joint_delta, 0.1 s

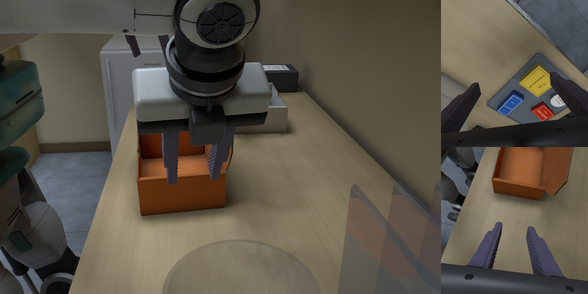R joints 110 61 -113 76 -47 86 -89, 482 -317 164, -9 52 -85, 98 18 0, 44. L joints 138 99 -118 132 -97 104 -96, 333 440 164, 21 16 -96, -78 62 -7, 124. Torso joints 368. Base. Camera 503 -768 401, 3 91 -41, 100 -3 0

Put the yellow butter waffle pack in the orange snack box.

R500499500499500500500500 L485561550447461536301500 B500500500
